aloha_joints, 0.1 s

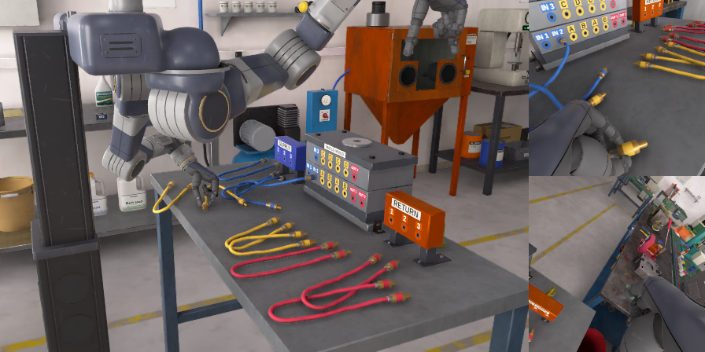R joints -28 103 41 68 -58 -109 -28, 578 -190 1372, 0 0 -100, 100 0 0, 72, tips 15 -12 123, 15 106 124, 6 43 74, -10 40 66, -21 39 60. L joints 89 39 -48 54 72 -98 -65, 319 470 864, -19 -46 -87, -92 39 0, 4, tips 17 -33 125, 17 -59 126, 7 -44 71, -10 -40 63, -21 -40 57. Torso joints 679. Base. Camera -147 -992 1445, 40 87 -31, 91 -42 0
[1.562, 0.679, -0.839, 0.938, 1.252, -1.715, -1.127, 0.04, 0.017, -0.033, 0.125, 0.017, -0.059, 0.126, 0.007, -0.044, 0.071, -0.010, -0.040, 0.063, -0.021, -0.040, 0.057, -0.488, 1.792, 0.722, 1.193, -1.017, -1.901, -0.492, 0.75, 0.015, -0.012, 0.123, 0.015, 0.106, 0.124, 0.006, 0.043, 0.074, -0.010, 0.040, 0.066, -0.021, 0.039, 0.060, 0.679, 0.000, 0.000, 0.000]

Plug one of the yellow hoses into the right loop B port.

[1.574, 0.683, -0.827, 0.985, 1.255, -1.744, -1.084, 0.00, 0.018, -0.057, 0.116, 0.020, -0.036, 0.115, 0.007, -0.044, 0.068, -0.010, -0.040, 0.061, -0.021, -0.040, 0.055, -0.488, 1.792, 0.722, 1.194, -1.017, -1.901, -0.493, 0.75, 0.015, -0.012, 0.123, 0.016, 0.106, 0.124, 0.006, 0.043, 0.074, -0.010, 0.040, 0.066, -0.021, 0.039, 0.060, 0.679, 0.000, 0.000, 0.000]
